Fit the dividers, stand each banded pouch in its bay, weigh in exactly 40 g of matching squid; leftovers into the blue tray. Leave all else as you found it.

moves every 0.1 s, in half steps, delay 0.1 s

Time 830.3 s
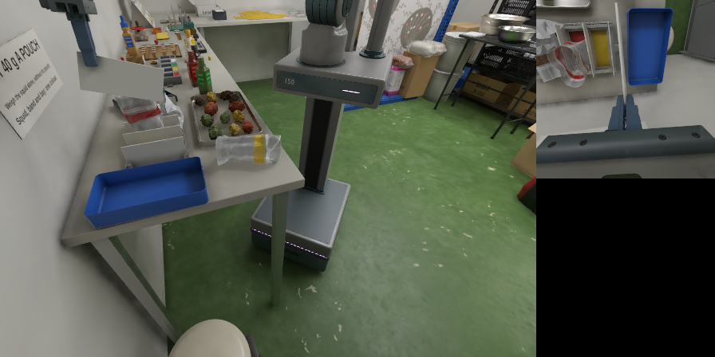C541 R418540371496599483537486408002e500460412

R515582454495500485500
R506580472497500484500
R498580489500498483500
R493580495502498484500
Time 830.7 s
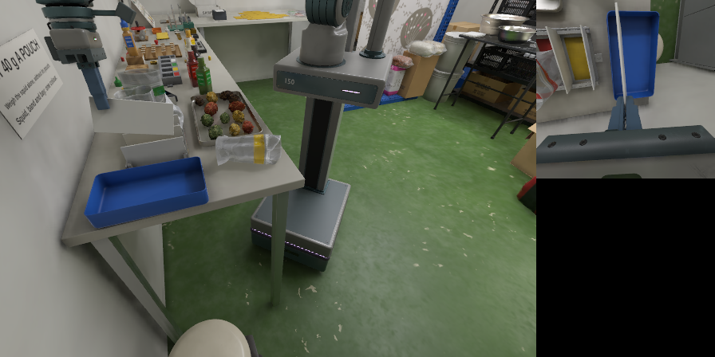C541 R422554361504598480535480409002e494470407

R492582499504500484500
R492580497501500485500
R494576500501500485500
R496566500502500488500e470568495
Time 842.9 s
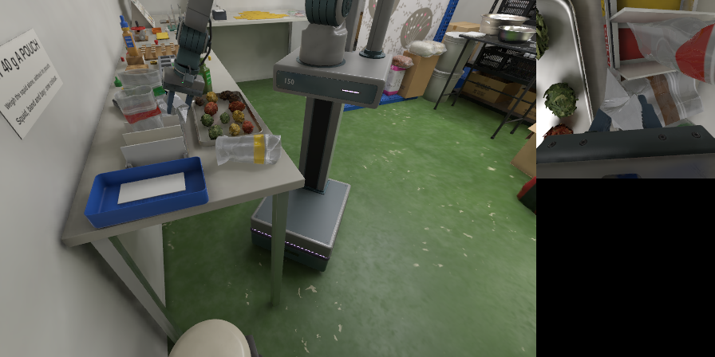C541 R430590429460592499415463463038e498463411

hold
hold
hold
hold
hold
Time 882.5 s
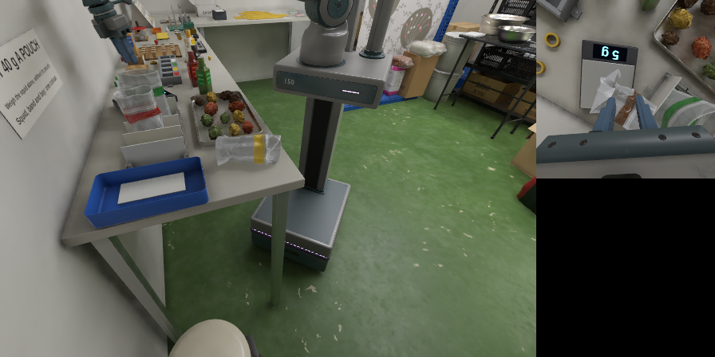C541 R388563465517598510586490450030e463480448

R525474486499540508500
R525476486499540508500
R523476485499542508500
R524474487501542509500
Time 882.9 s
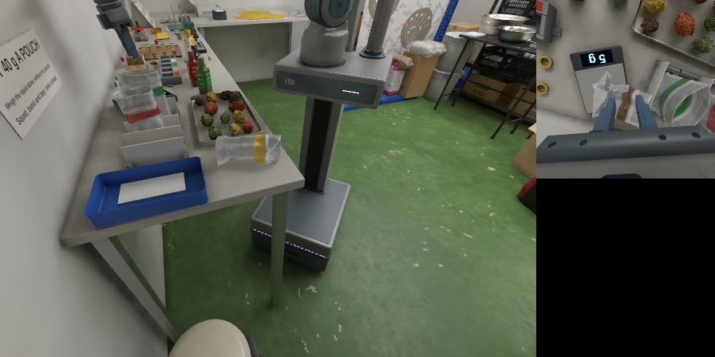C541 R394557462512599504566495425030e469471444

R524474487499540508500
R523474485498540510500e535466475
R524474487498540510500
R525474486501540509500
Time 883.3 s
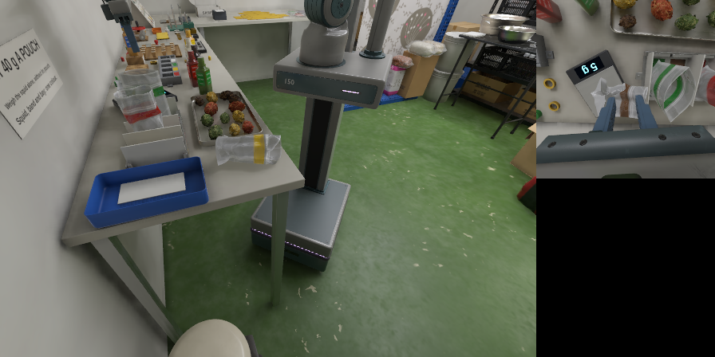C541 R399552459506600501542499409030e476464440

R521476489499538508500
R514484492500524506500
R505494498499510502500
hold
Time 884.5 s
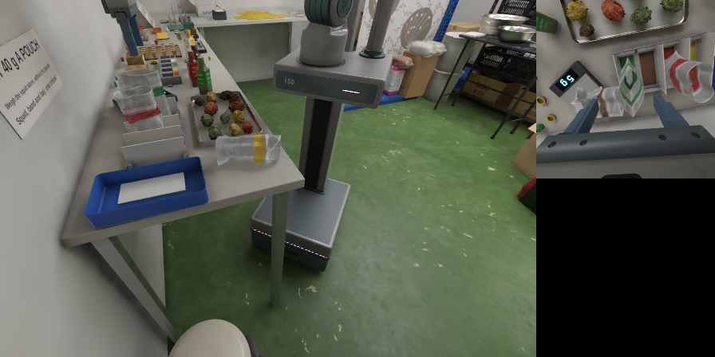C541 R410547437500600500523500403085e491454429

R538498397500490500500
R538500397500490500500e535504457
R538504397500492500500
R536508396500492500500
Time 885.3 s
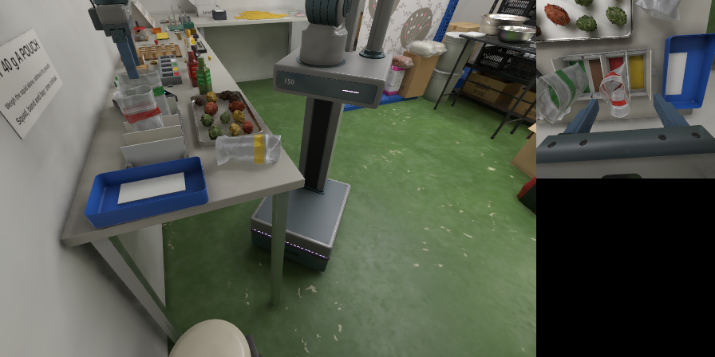C541 R425549395500600500535500406085e504456413

R532530401
R532534401
R530538400
R529544404
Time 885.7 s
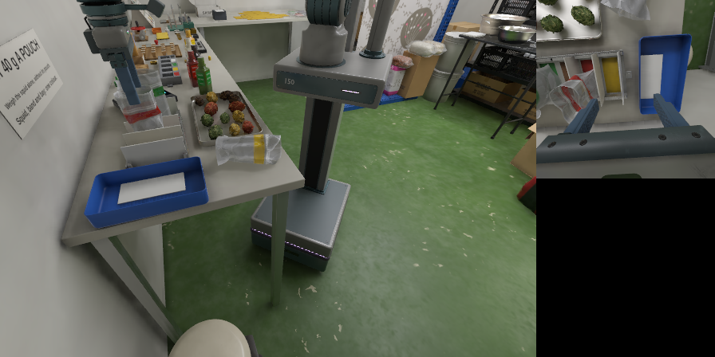C541 R432555374500600500534501406085e507463404

R526554412
R519576430e498560459
R509594452e490566462
R500592477e486558474
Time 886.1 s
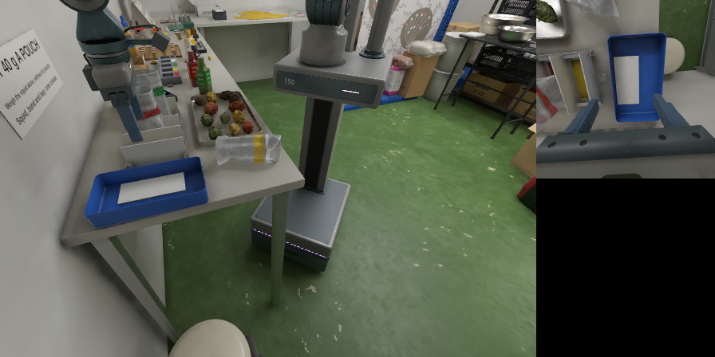C541 R437566357500600501535501406085e508473396

R496572492498500499500e487542484
R498540499
hold
hold
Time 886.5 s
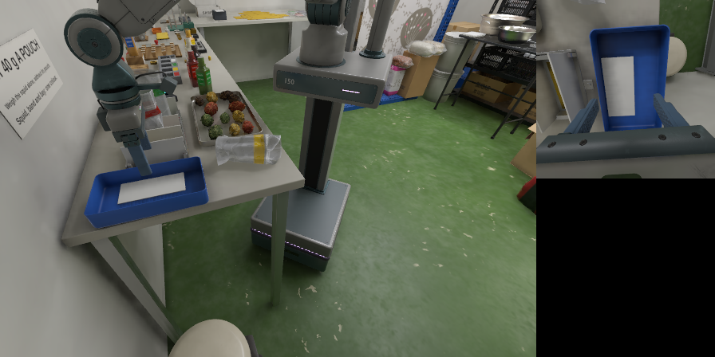C541 R437581353500600500534500406085e505483392

hold
hold
R490526505500502500460
R482554508500504500460
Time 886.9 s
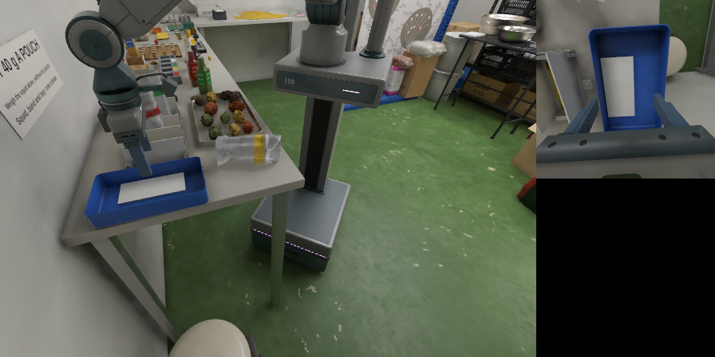C541 R437581353500600500534500406085e505483392

R476582513500504500460
R478588509500504500482
R485582507
R495566502
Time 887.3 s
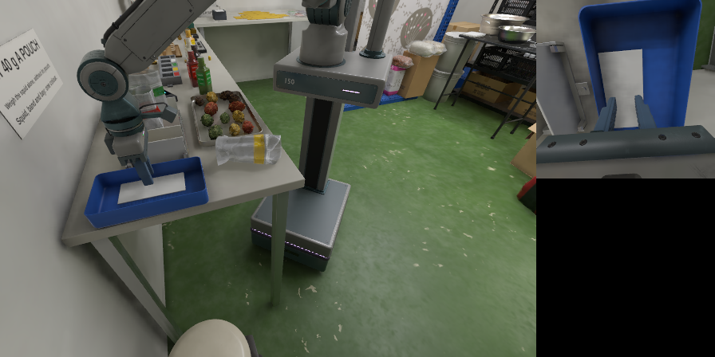C541 R433597356500600501532500405028e500492391

R500536500
hold
R502512501
hold
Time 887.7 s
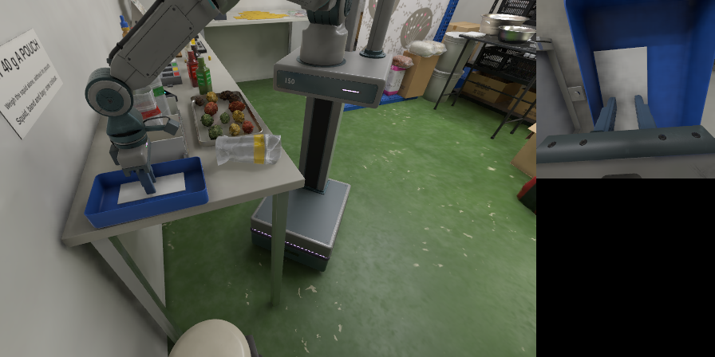C541 R432602356500600500532500405028e498497390

R503514497
R511518476
R518520456
R518512462
R511502483500500500540
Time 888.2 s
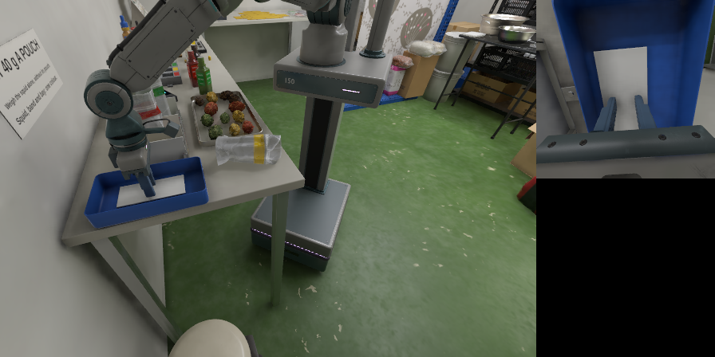C541 R433602352500600500531500405028e498499389

R503500497500500500540
R502500501500500500540
R500500500500500500521
hold
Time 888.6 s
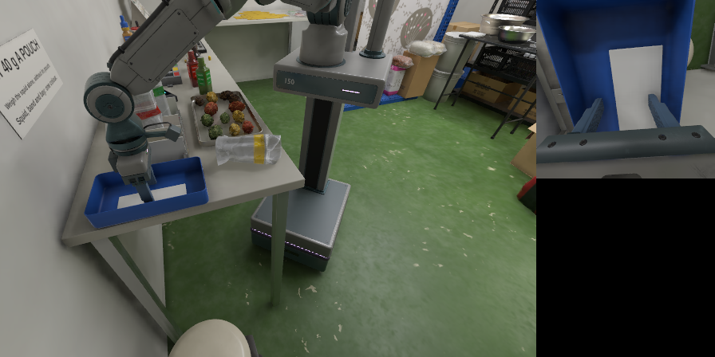C541 R434602350500600500532500405079e499499389

hold
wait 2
R499502504500500500493
R498502506500500500486
R497502509
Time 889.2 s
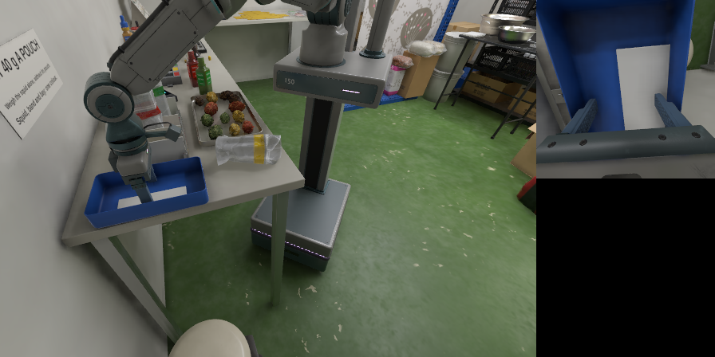C541 R434602350500600500532500405082e499499389

R497502509500500500493
R497502509
R497502509502500501493
R497502508
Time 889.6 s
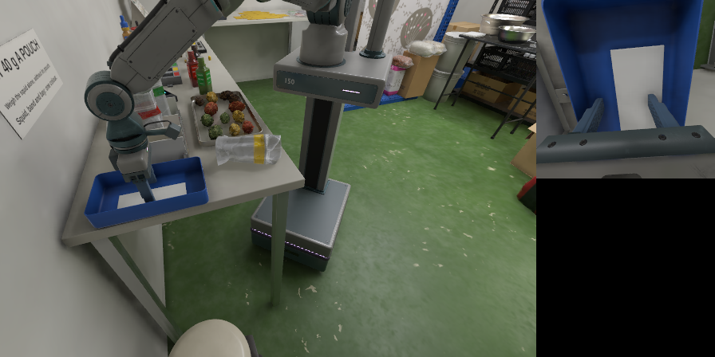C541 R434602351500600499532499405068e499498389

R497502508
hold
R499500504
R500494500
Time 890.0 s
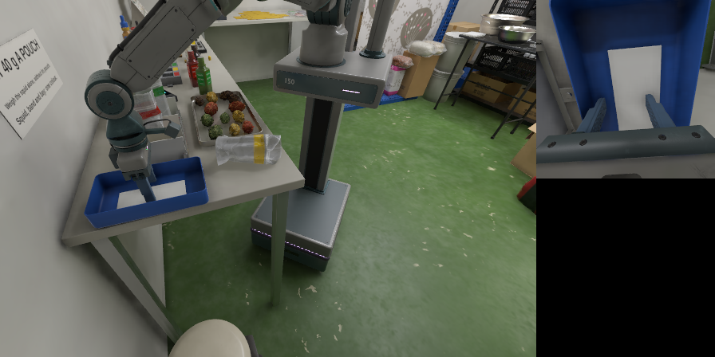C541 R433602353500600500532500405061e498498390

R500486500
hold
R502494501500500500514
R502500494
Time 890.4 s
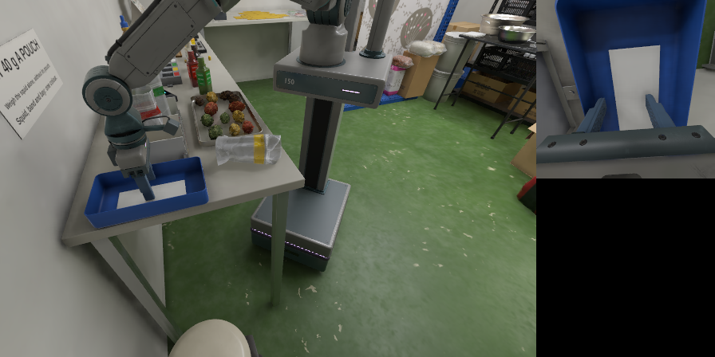C541 R433600353500600500532500405061e499497390

R505498487500500500528
R506500483
R506500485
R503500491
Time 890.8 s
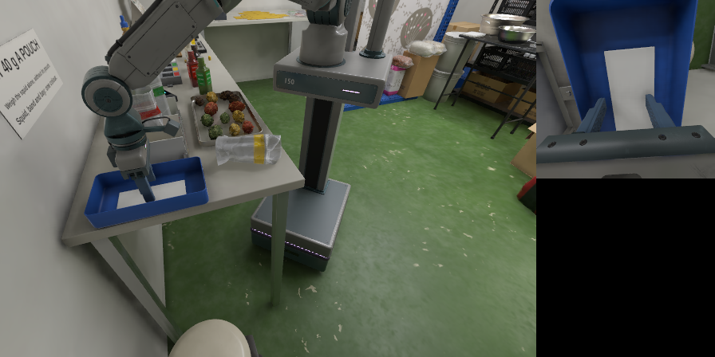C541 R434600351500600500532500405061e499497389

hold
hold
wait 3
R500512500
R501522498
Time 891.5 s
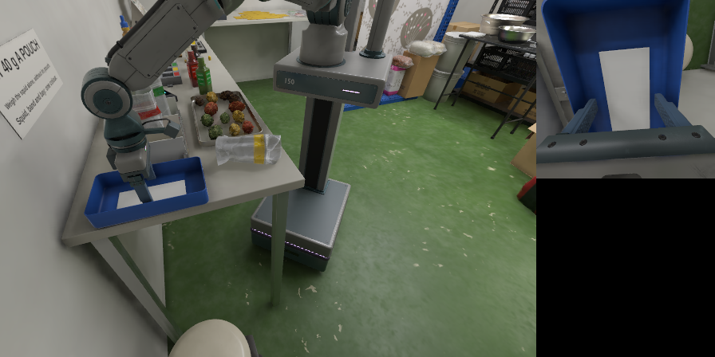C541 R434600350500600500532500405089e500498389

R501520498
hold
hold
R500504500500500500495
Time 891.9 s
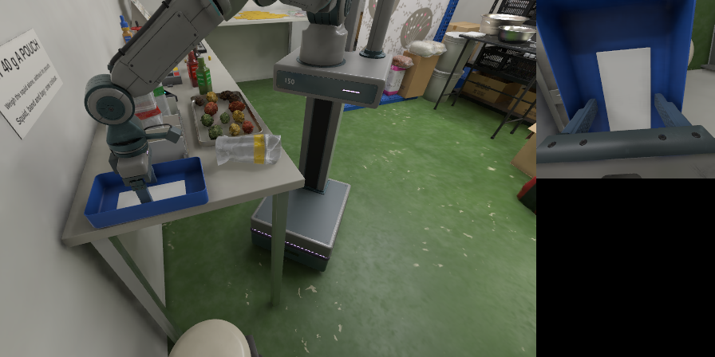C541 R434603349500600500532500405089e499500389

hold
R500502500500500500495
hold
R500502500500500500495
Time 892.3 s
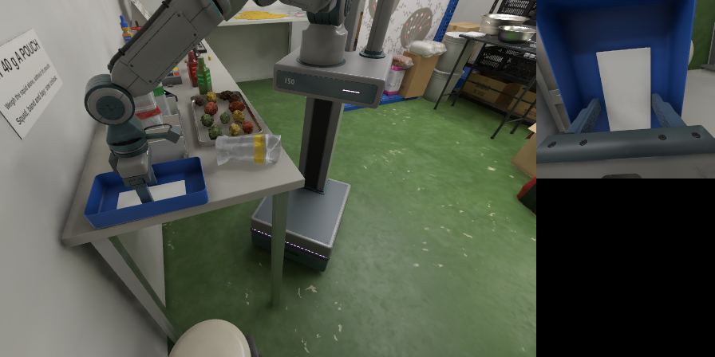C541 R434603349500600500532500405079e499500389

hold
R500502500500500500495
hold
R500502500500500500495
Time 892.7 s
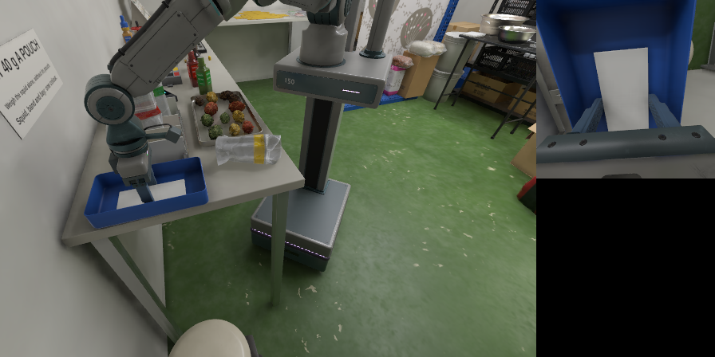C541 R434603349500600500532500405070e499500389

hold
R500504500500500500495
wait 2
R500478500
R500458500e511476500
R498460499
hold
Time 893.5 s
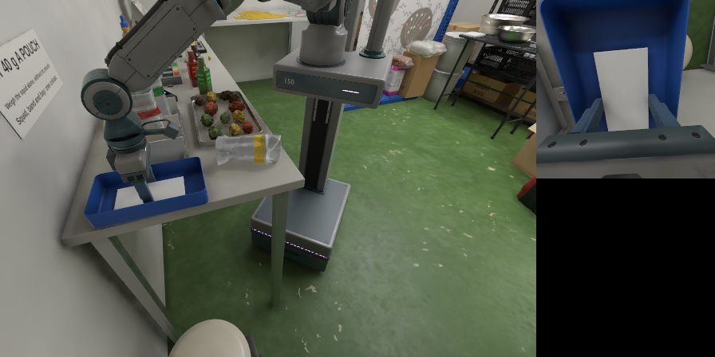C541 R434599349500600500532500405069e500497389

R500498500
hold
hold
R502490501
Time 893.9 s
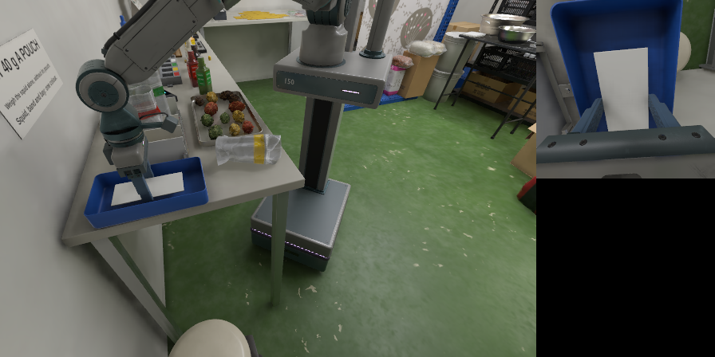C541 R434597349500600500532500405069e500496389

R504478501
R506464500
R510460502
R521462506
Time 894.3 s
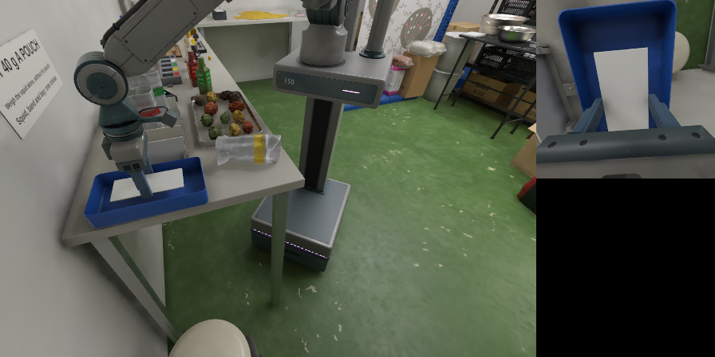C541 R435593349500600500532500405069e502493389

R537466509
R555478512
R567490514
R579498518501498498500
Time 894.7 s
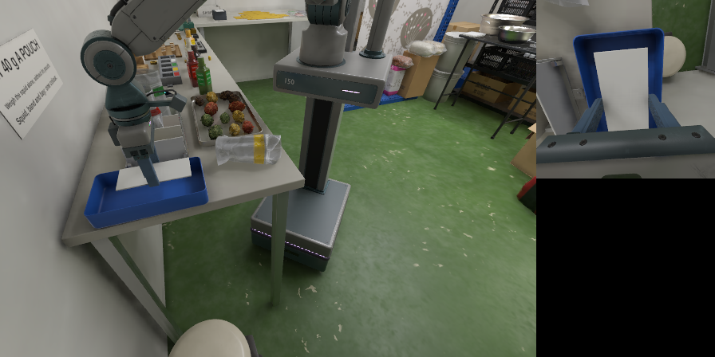C541 R442587351500600500531500405069e508484390

R587498519
R596500523500498500500e565452503
R602500523502498501500e571452505
R608498525e569454509
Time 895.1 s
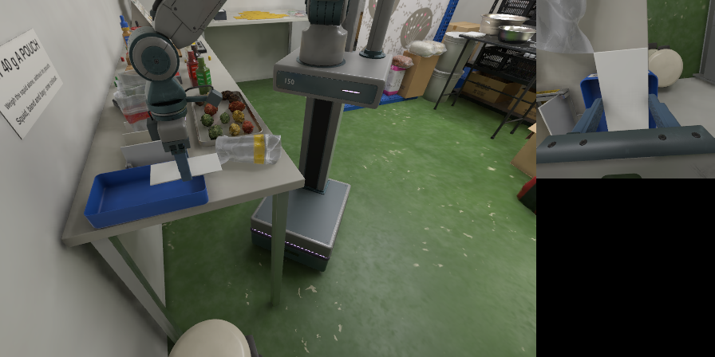C541 R459586355500600499533499405069e519474390

R610498526501498498500e567454514
R607500527
R602502525500498500500
R594504522
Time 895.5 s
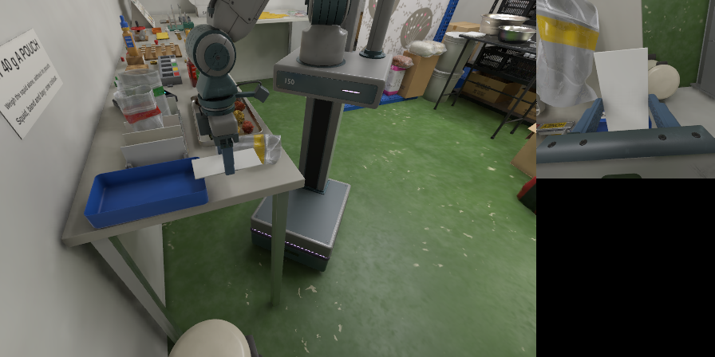C541 R481586360500600500534500406069e533465393

R587506519
R577506518
R570506517
R563506515
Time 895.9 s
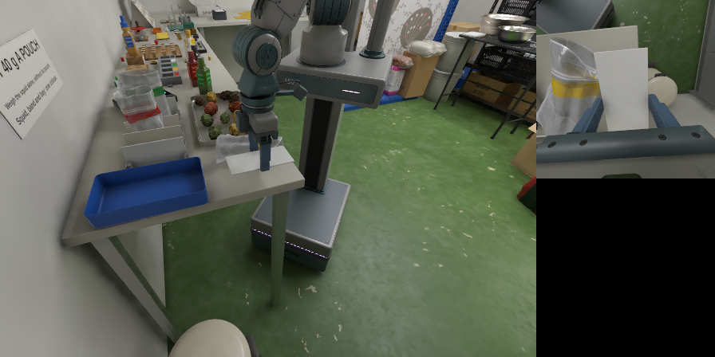C541 R499587365499600500534500406069e543459396

R556506514
R547506511
R539504510
R531504507
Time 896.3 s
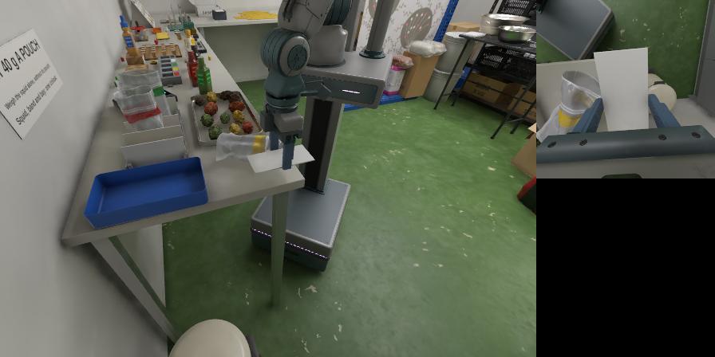C541 R511589368500600500534500406069e549457398

R523502506
R513502505
hold
hold
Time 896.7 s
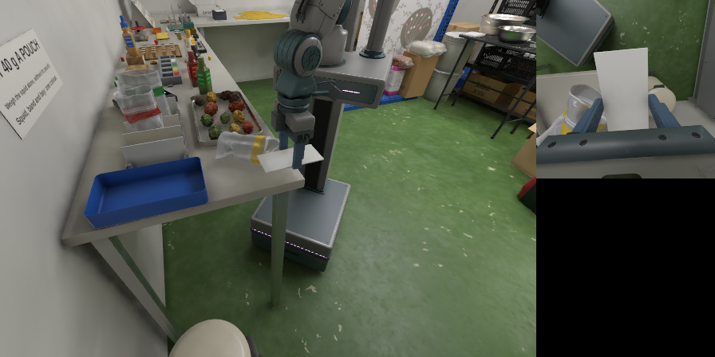C541 R516589369500600500534500406069e551456399

hold
R485496494
R470494489
R453492483
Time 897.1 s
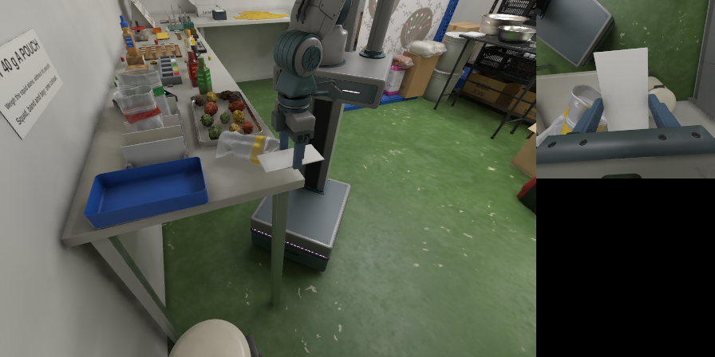C541 R516589369500600500534500406069e551456399

R444492479
R432490475
R419490470e465522481
R406492465e457530478
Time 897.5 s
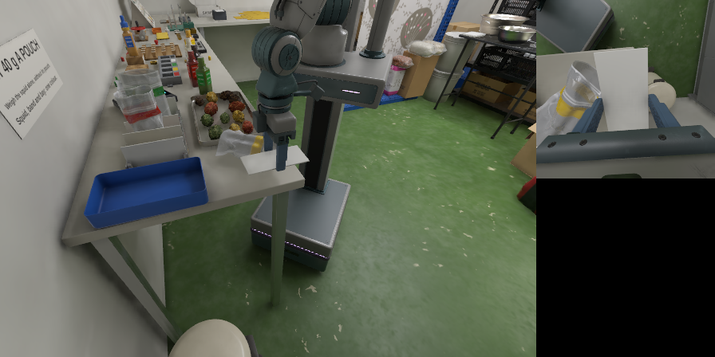C541 R504587364500600500534500406069e545458397

R399496463e447538476
R394498463e441542476
R396498464e440544478
R406500465e445542482
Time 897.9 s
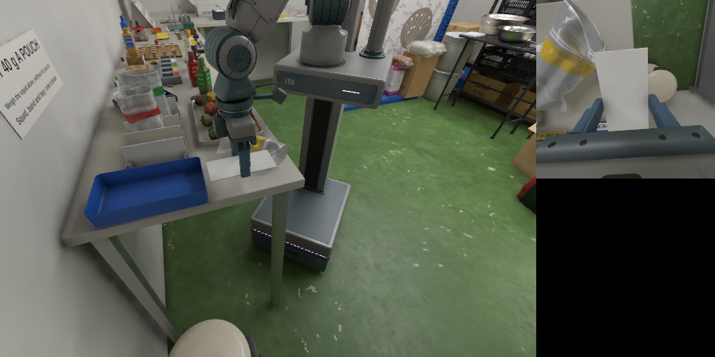C541 R484586357500600500534500406069e535466392

R419500470e450540486
R432500475e457536489
R443502481
R462512488
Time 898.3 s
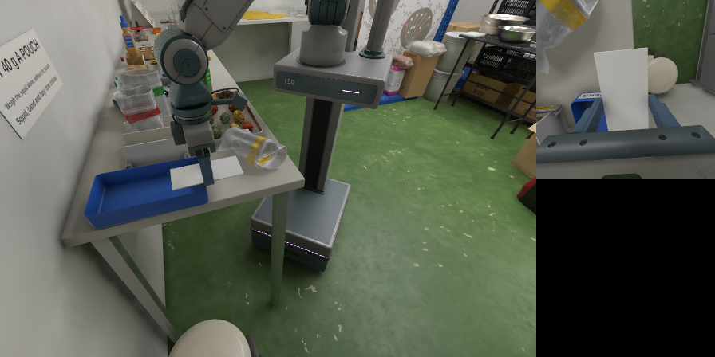C541 R467586351500600500534500406069e525474389

R479518492
R493514495
R498506499
hold
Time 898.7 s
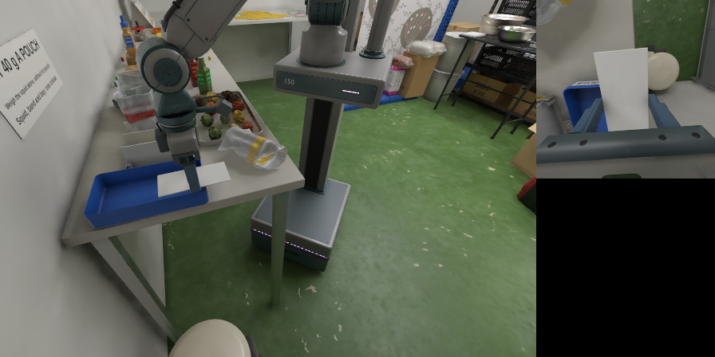C541 R462589349500600500534500406069e521478388

hold
R501506498
R501512498
R500510500
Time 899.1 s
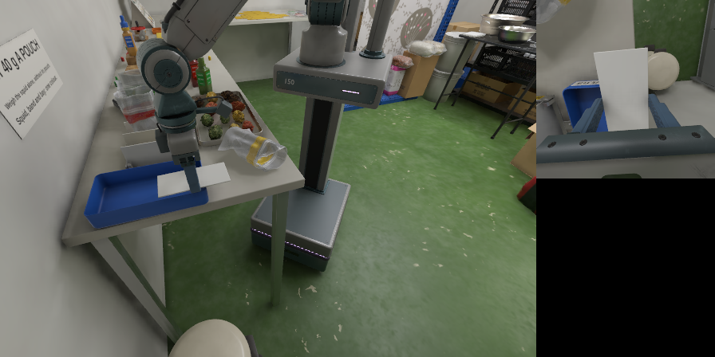C541 R462590349500600500534500406069e521479387

hold
hold
R502500501
R502500501500500500490
R500502500
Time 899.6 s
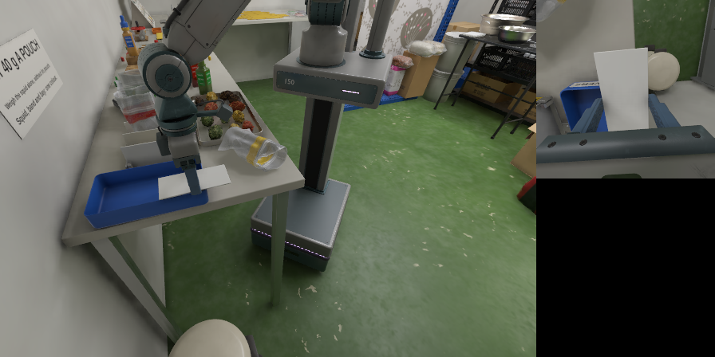C541 R462591349500600500534500406069e520479387

R500504500500500500517
hold
hold
hold
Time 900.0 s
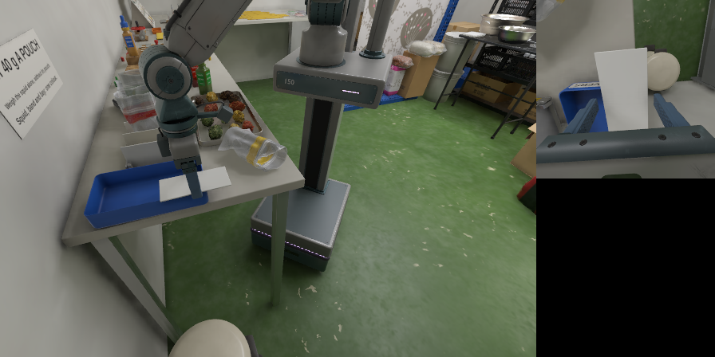C541 R462592349500600500534500406086e520480387

hold
hold
R507470498
R514442497502498501500
R520444497508494512500
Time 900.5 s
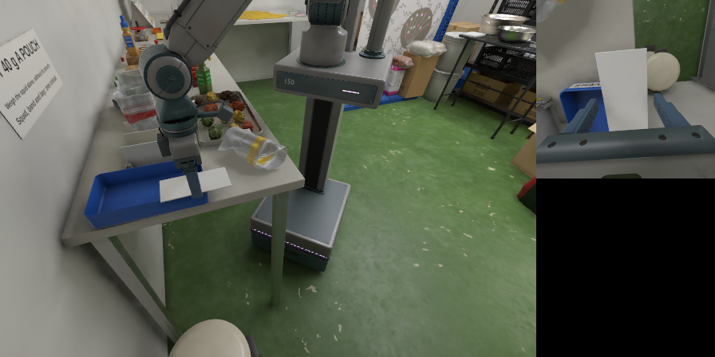C541 R462591349500600500534500406086e521479387

R522472499514490525500
R525492496519488530500
R525498496520488533460
R524500498520488533460
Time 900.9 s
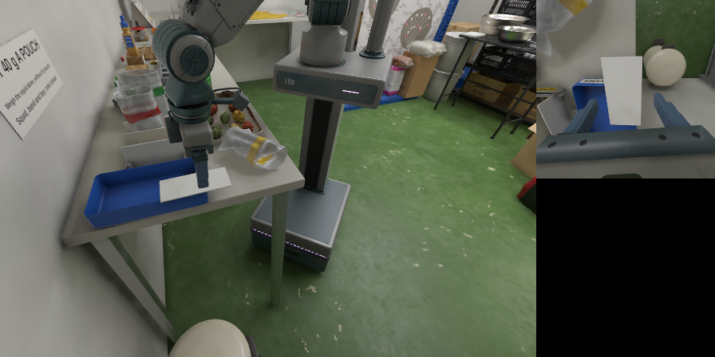C541 R467582348486599508539512409086e533475386

R525502494520488533469
R527500495520488533500e599550479
R527500495520488533500e600556484
R527500495520488533500e594560488
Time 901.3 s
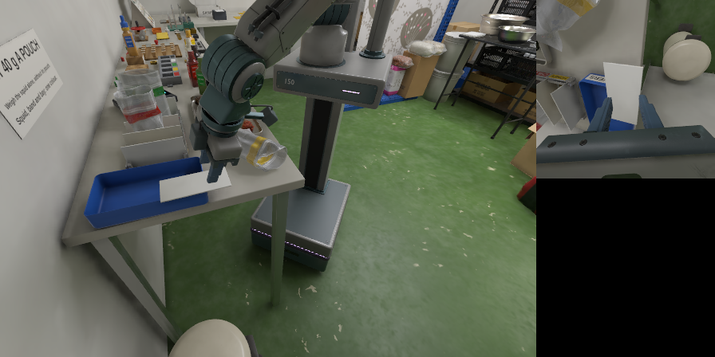C541 R472582347464591519541534415040e552483382

R527500495520488533500e588562494
R527498495520488533500e584564499
R528498493520488533500
R528498493520488533500
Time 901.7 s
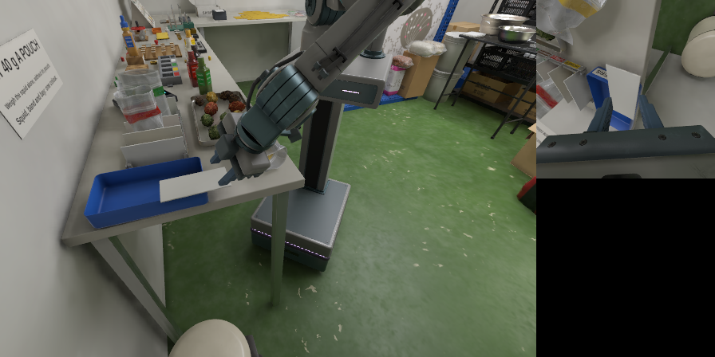C541 R477582346442577526538554425040e570495380

R525502494520488533500
R523502496520488533500
R521504495522488534500
R519508494522488532500
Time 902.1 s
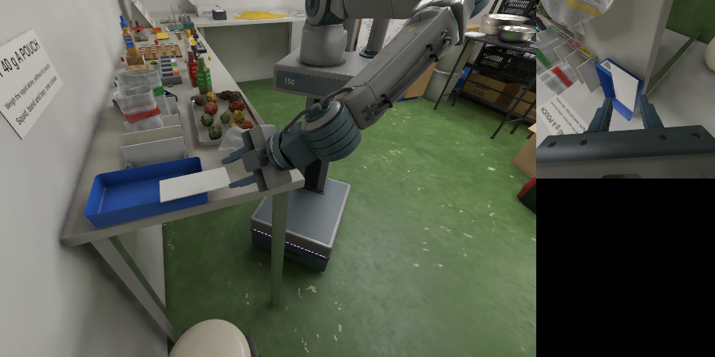C541 R482582345424558530529572437040e584510382

R518512496524490528500
R513512499530494522500
R511512500534498517500
R509516499538500514500
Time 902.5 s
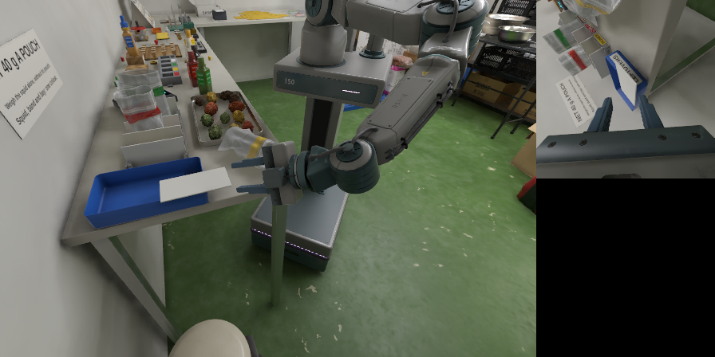C541 R486583344413536533518586452040e590526384

R508518501538500514500
R506520502538500514500
R506520502538500514500
R504522500538500514500
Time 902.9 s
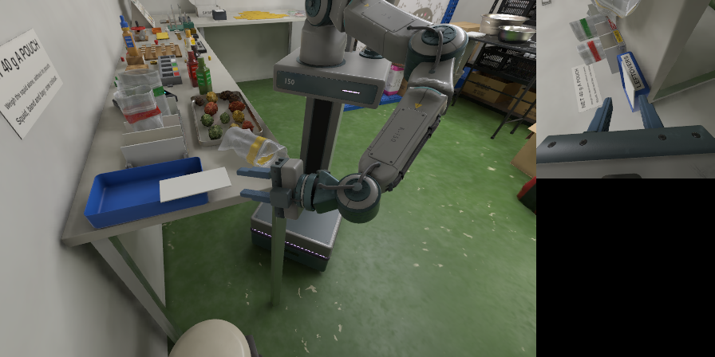C541 R488587344410517540509597477040e587537384

R503522499534500512500
R502514501523500508500
hold
hold
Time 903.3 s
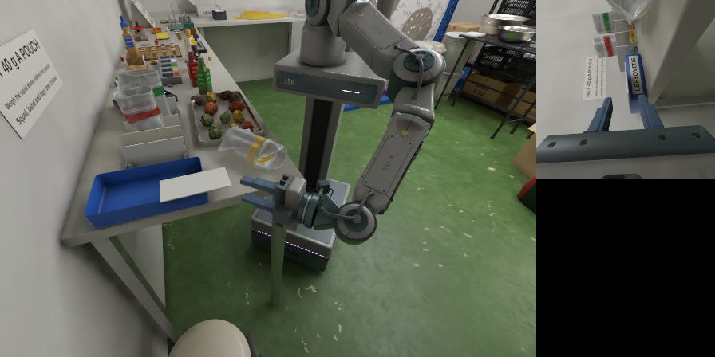C541 R489591344409501542500600500040e582547384

R498500499
R495502502
R473504516
R449506528
